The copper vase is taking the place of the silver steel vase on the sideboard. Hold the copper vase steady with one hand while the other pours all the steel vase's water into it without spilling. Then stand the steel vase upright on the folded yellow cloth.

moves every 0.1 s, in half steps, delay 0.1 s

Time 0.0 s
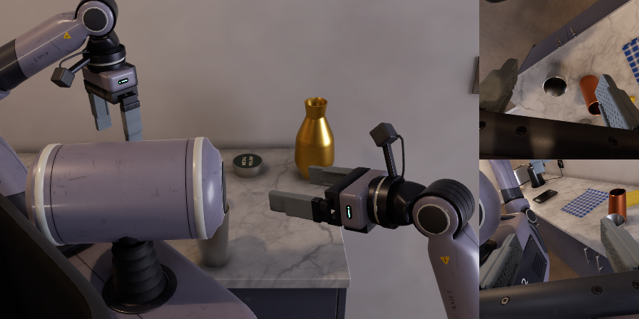C530 R515609415423519561563511577094e571662353 L442609463500600500433500575094e379589454

hold
L500504504498496498500
L498508510496490496500e491510516
L495518524492480492500e483524533
L494530540489468486500e470538541
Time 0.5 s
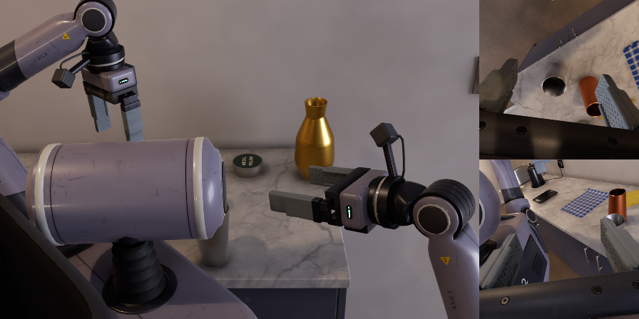C530 R515609415423519561563511577094e571662353 L442611466503600497428504569094e377591458

L494540554485456479500e461548536
L494546562481448475500e453554528
L493550568479444475500e451556520
L491550570479442475500e453560518
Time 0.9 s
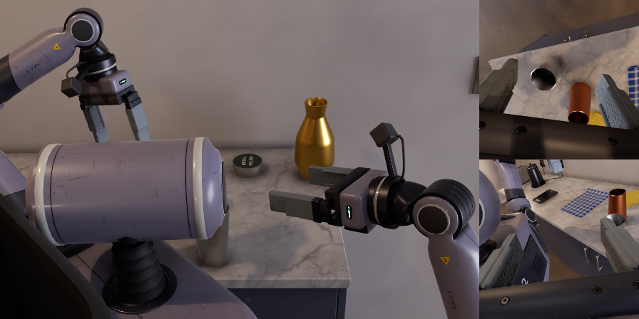C530 R515609415423519561563511577094e571662353 L441619476519598489412522543094e371599463

L491548570479444475500e455568520
L491550572475444475500e459572522
L491550572473446477500e465568517
L491550574471446479500e470562509
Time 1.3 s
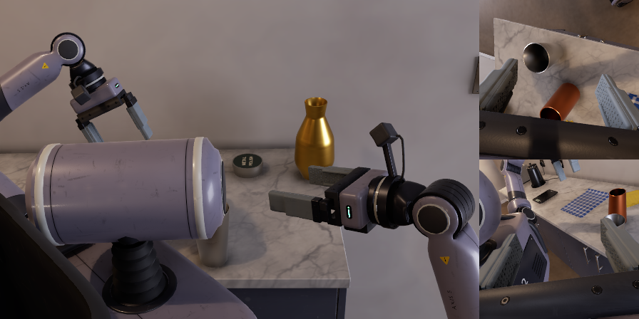C530 R515609415423519561563511577094e571662353 L438630491542590486409542499094e361613467

L491548574469446479500e474552501
L491548576465448479500e478538493
L491548574463452479500
L489550574461454478500
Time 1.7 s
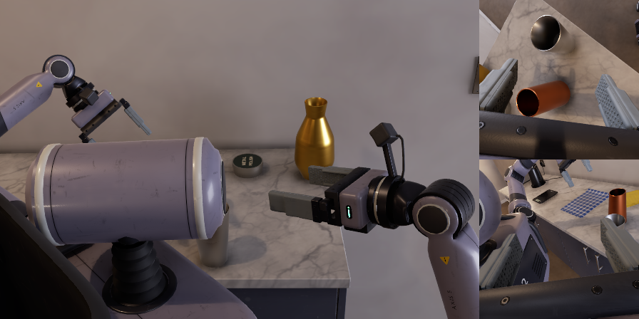C530 R515609415423519561563511577094e571662353 L436640507561578485426550456094e356624468

L489548574457456478500
L489548574455458478500
L489548574453460478500
L489546574451462478500
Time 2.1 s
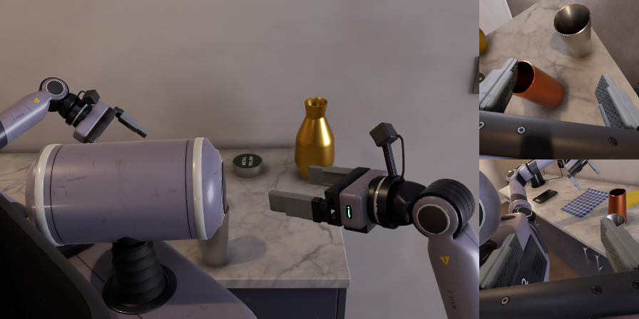C530 R515609415423519561563511577094e571662353 L434651522578561485453540421094e354629469

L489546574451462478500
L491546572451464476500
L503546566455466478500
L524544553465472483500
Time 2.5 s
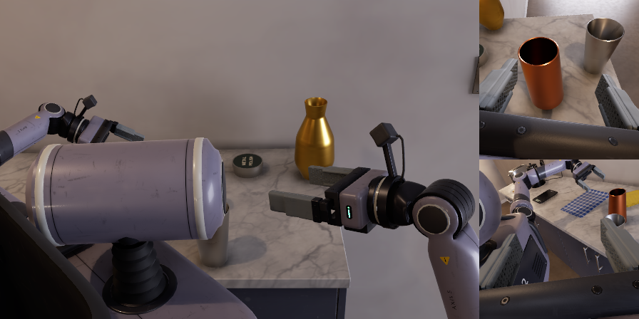C530 R515609415423519561563511577094e571662353 L432661537590541489482513402094e356635475

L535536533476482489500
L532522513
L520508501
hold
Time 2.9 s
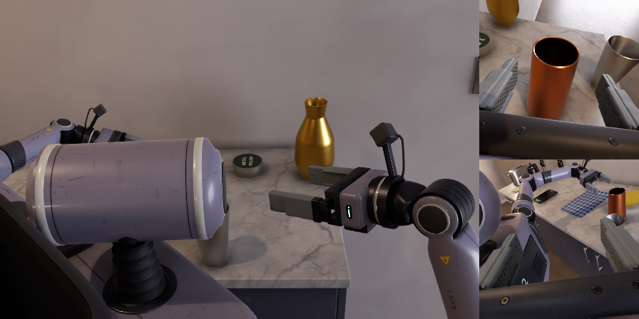C530 R515609415423519561563511577094e571662353 L438667543594534494493500400094e359639480

L502500498
hold
L500500500
L500504504
L500512512
L499528526
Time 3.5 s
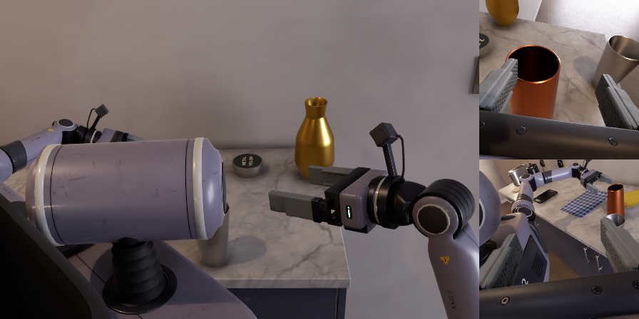C530 R515609415423519561563511577094e571662353 L438667543594534494493500400094e360639480

L500546542
L521550539
L549542520500498500500
L564530502
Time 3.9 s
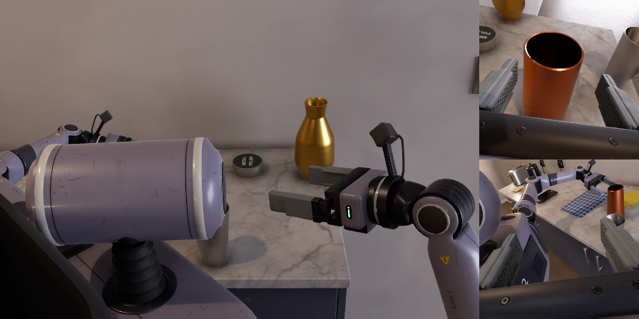C530 R515609415423519561563511577094e571662353 L441676551594534494493500400094e366646488

L560524496
L544516498
L530510497
L516504499
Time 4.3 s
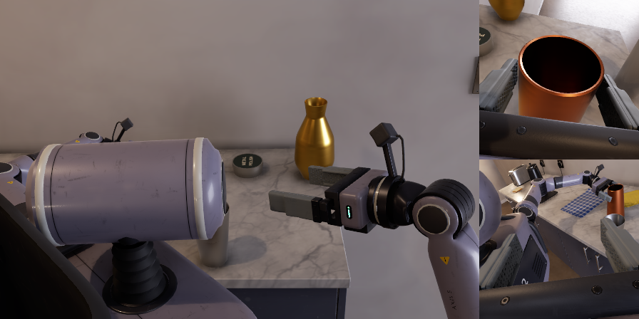C530 R515609415423519561563511577094e571662353 L451681550594534494494500400094e368649490

hold
hold
L498500500500500500460
L500500500500500500460
L500500500500500500460
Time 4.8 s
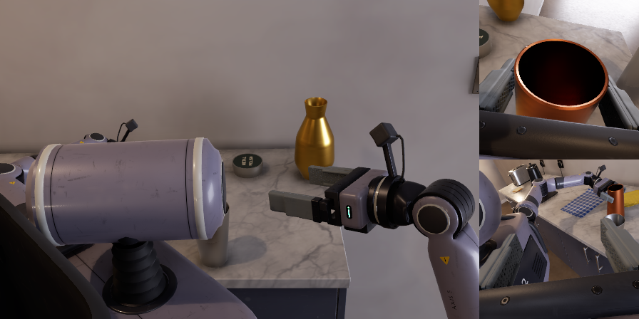C530 R515609415423519561563511577094e571662353 L453681550594534494494500400094e369649491

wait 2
L500500498500500500460
L500500498500500500490
L500500500500500500490
L500500500500500500490
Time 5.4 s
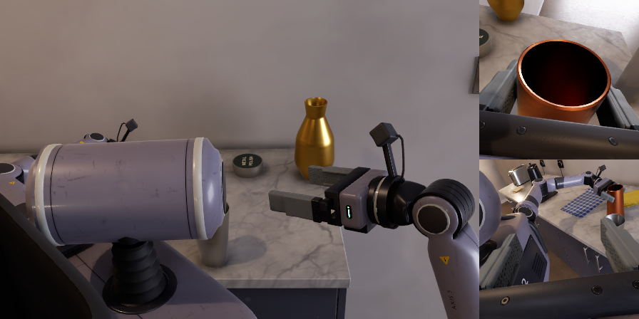C530 R515609415423519561563511577094e571662353 L453681550594534494494500400084e369649490

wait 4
L500494500
L502486498
L510468494500502500500
L523454487500504500500
L547454472500510500500
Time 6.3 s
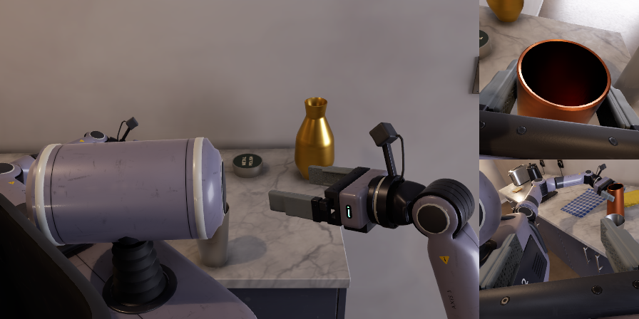C530 R515609415423519561563511577094e571662353 L454679550594535494494500400084e368649490

L570464461500514498500
L582470453500516498500
L582470453500516498500
L580472453500516500500
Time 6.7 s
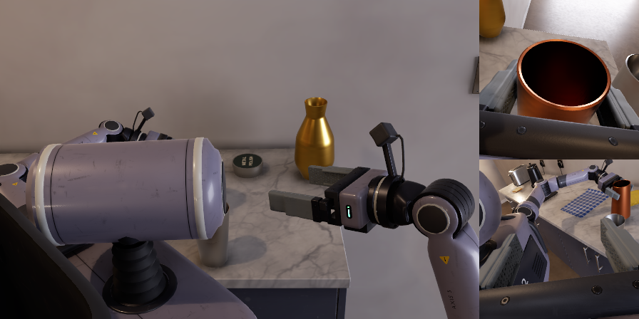C530 R515609415423519561563511577094e571662353 L467672543593534485485500401084e372652493

L582476453500516500500
L584482453500516500500
L584488453500516498500
L584494451500516498500
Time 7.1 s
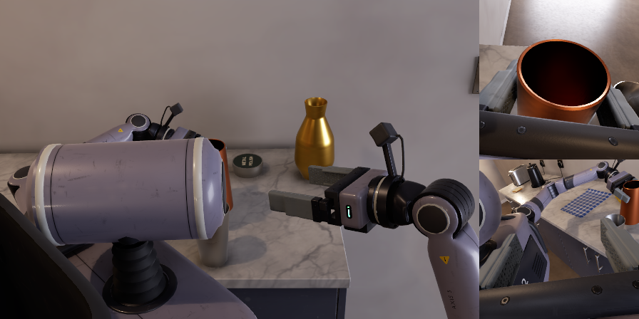C530 R515609415423519561563511577094e571662353 L485667533590535475473499404084e382657499

L582498451500514500500e563514522
L584506451500516500500e569512521
L582510453500516500500
L580518453500516500500
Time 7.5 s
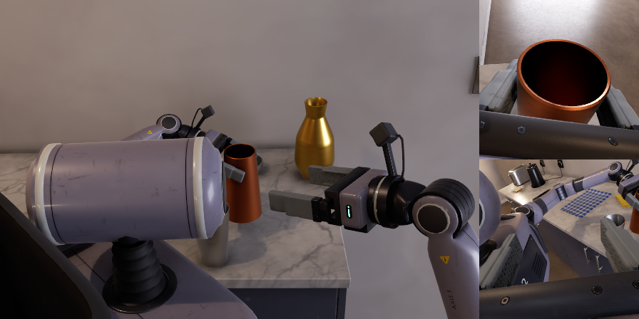C530 R515609415423519561563511577094e571662353 L503667523587534464462500407084e396660504

L580520455500514500500
L580524455500514500500
L578524455500516500500
L570530459500514498500
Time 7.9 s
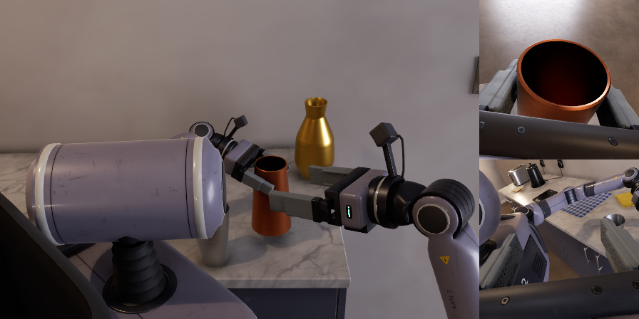C530 R515609415423519561563511577094e571662353 L522673513581534453450499413084e416665506

L557534468500510500500
L535536481500506500500
L514530493
L500522498
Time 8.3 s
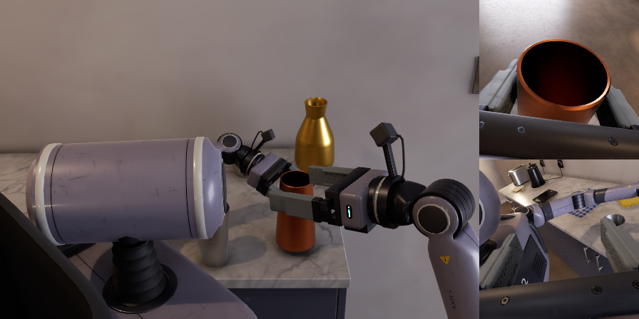C530 R515609415423519561563511577094e571662353 L532679507578534448444500417084e425668505

L498512500
hold
hold
hold
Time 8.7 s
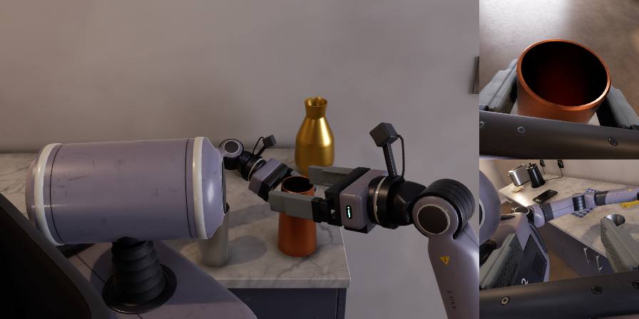C530 R515609415423519561563511577094e571662353 L533682507578533448445500417084e425669505

L500506498502500502510
hold
hold
hold
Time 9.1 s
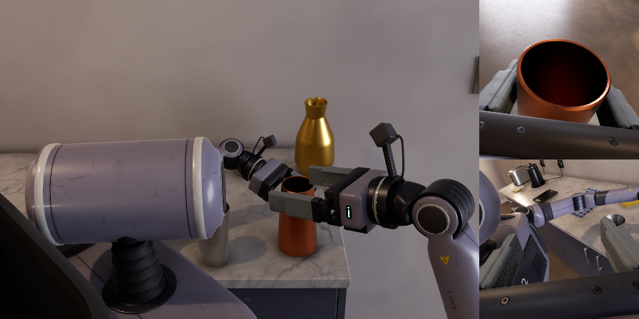C530 R515609415423519561563511577094e571662353 L533682507578534448445500417084e425669505

hold
hold
R500500502 L498498502
R502508508500502500500 L492494506
R505516520500506498500 L482488511498500498500
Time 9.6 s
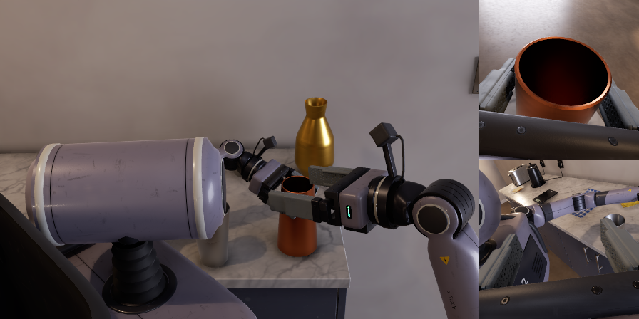C530 R515609415423519561563511577094e571662353 L533683507578535448445500417094e425669505

R511532538500512498500 L465482523
R514548559500516498500 L449480534
R519562575500522496500 L434474545
R521568583500524494500 L424472553
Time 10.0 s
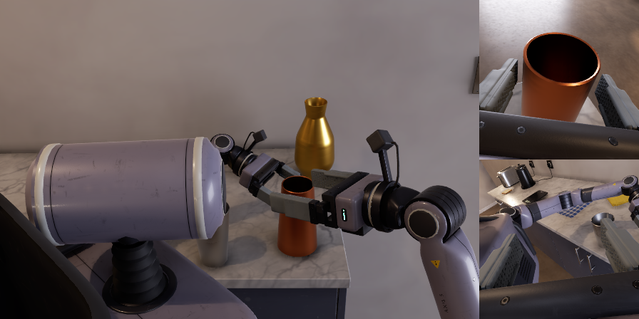C530 R517615423428520567569510572094e571665353 L526679511578534448445500417094e420668505

R523574587500526494500 L418480561e456480504
R523576589500526496500 L416492563e462484503
R525574587500526496500 L417506565498502498500e470490499
R525572587500528496500 L418514563e478498497
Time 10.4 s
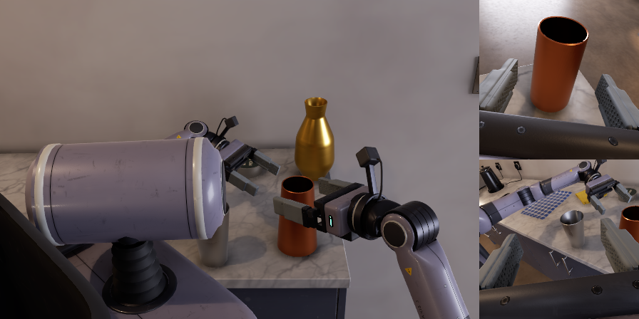C530 R521630441442523578581507558094e569672354 L509675523578534448445499417094e411665506

R525574589500528494500 L414518559498500496500e476498499
R525574589502528494500 L410520549e470502497
R525572587502526496500 L405524532498500496500e456504492
R525572587500526496500 L403526512
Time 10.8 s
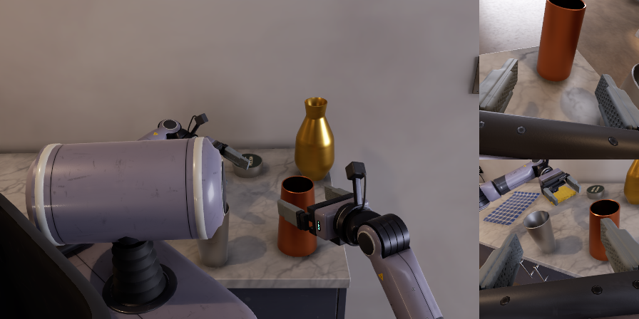C530 R526646460459525588591504541094e566678358 L490678535579531447445500417094e405664506

R523570589500526496500 L407524484498500498500
R521566589500524496500 L416522457498500498500
R515556583500520496500 L429520431498500496500
R507542572500514498500 L445516416
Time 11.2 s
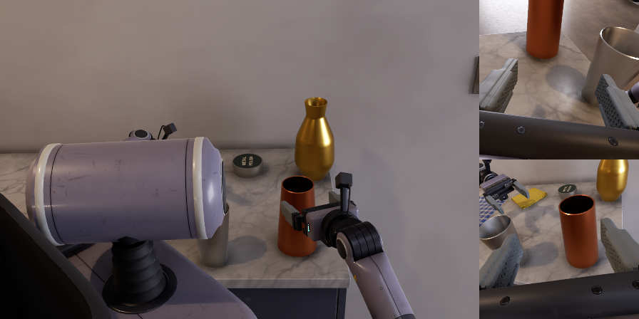C530 R530661478476526594597501525094e560683367 L471683532580529447445500417094e388664501

R500528554500508500500 L461512416498502498500
R499514536 L473510427
R499506518 L482508447
R500500506 L489504468498500500500
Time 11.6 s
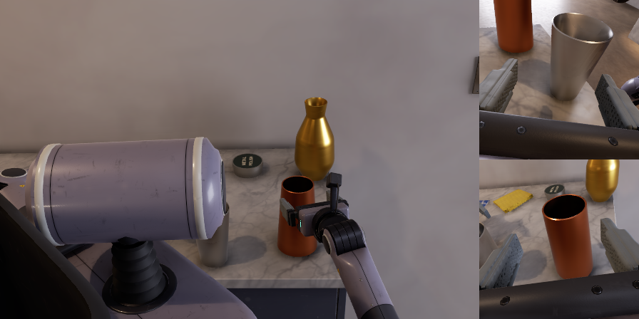C530 R531668490482526595598500519094e554685376 L461686514580527447445500417094e370651492

L497500486
hold
hold
hold
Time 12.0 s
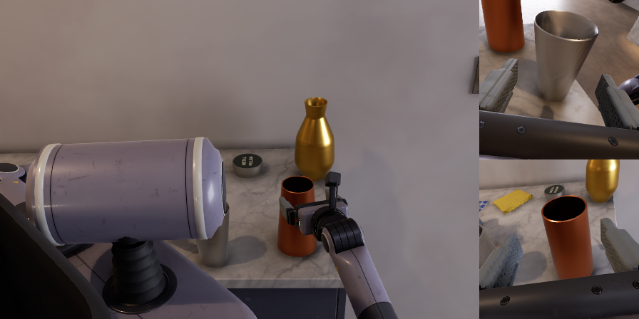C530 R531668491482526595598500518094e554685376 L460686512580526447445500417094e369649491

R502504506 L504506496
R501512516 L510514492
R501524530 L521526483500502500500
R500534544 L531534477
R500538556 L543538470
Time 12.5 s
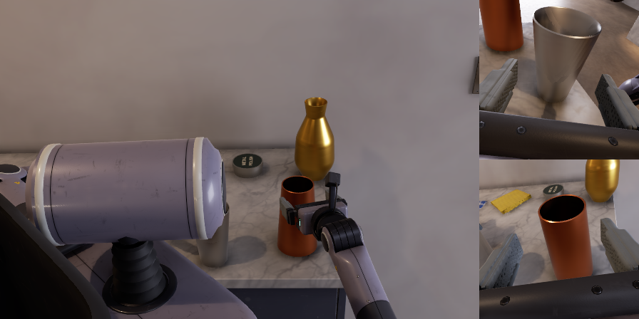C530 R531670494482526595598500518094e553685377 L463689510580526446444500417094e370651492

R496536564 L549534466
R494526564 L549526466
R492518558 L545518468
R492512548 L537512473
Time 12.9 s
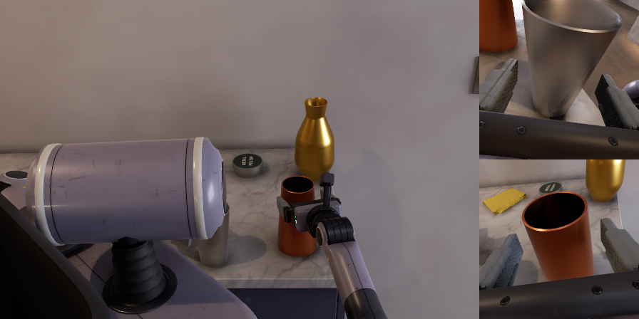C530 R530678508482526595598501519094e545682388 L473697502580526446444500417094e374658494

R495510538502502498500 L531510479
R497506526 L521506487
R497504516 L512504490
R498500508
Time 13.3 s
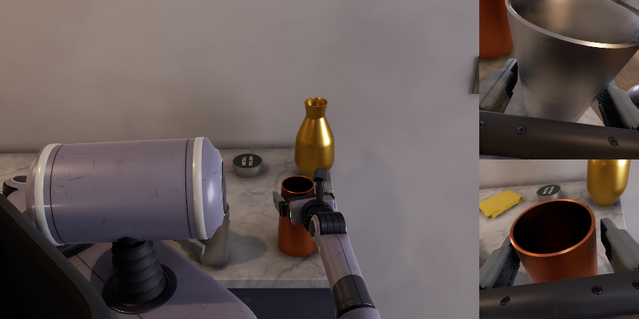C530 R528680515483526595598500518094e541680393 L479699498580526446444500417094e376660495

hold
L500500500
R500500500500500500460 L500500500500500500460
R500500500500500500460 L500500500500500500460
R500500500500500500460 L500500500500500500460
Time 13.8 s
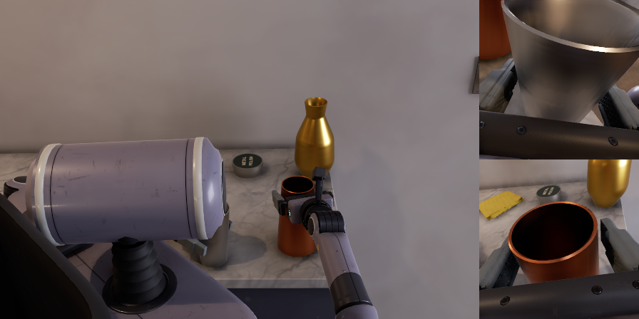C530 R528680516483525595598500518094e541680393 L480699498580526446444500417094e376660495

L500500500500500500460
R502502500498500500460 L500500500500500500490
R502500500498500500490 L500500500500500500490
R502500500500500500490 L500500500500500500490
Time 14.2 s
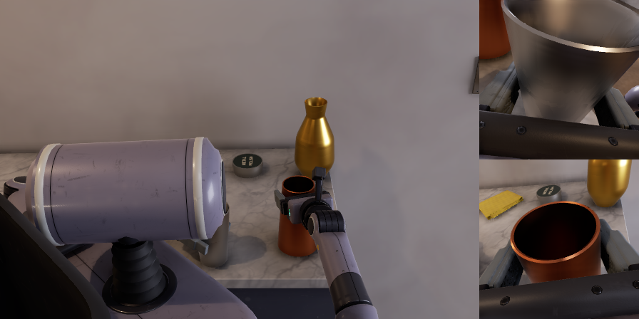C530 R528680516483526595598500518082e541680393 L480699498580526446444500417082e376660495

R502500500500500500490
hold
hold
R500500500
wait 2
L500492500
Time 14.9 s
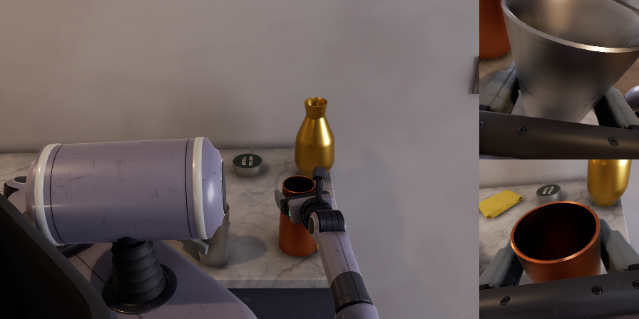C530 R528680516483526595598500518082e541679393 L480699498580526446444500417082e376660495

L500480500
L504456504
L507440514502496498500
L521434537506490498500
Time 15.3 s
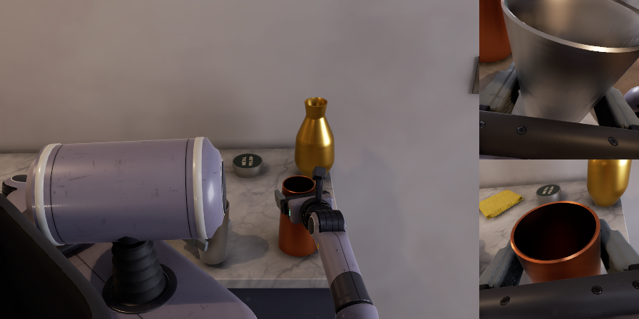C530 R528680516483526595598500518082e541679393 L480695498580526446444500417082e375659495

L536438563510486498500
L551452584514480497500
L558470592514476497500e545520522
L566476593516474497500e553518524
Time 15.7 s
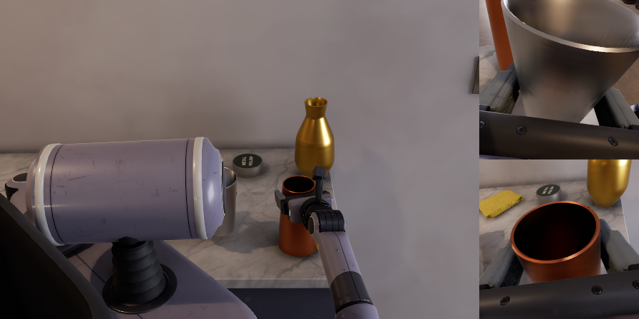C530 R528680516483526595598500518082e541679393 L488682513586530458454508411082e381661498

L577476589518474499500e565516527
L589476576518474499500
L598476564518472497500
L604476550518472497500
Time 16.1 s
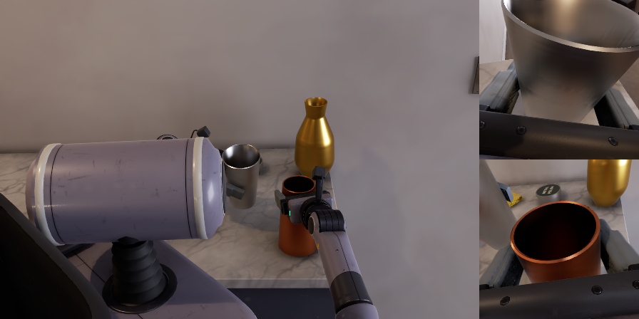C530 R528680516483526595598500518082e541679393 L505678530592533478471519406082e396664504

L603476540520474499500
L589476527526480499500
L571478519530484499500
L544482508532488501500
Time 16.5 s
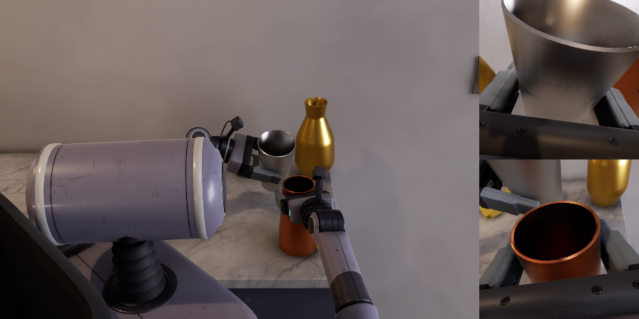C530 R528680516483526595598500518082e541679393 L523674538594534497485533407082e408663506

L520484497534494503500
L504486492534498503500
L500488492532500503500
L500490492530500505500
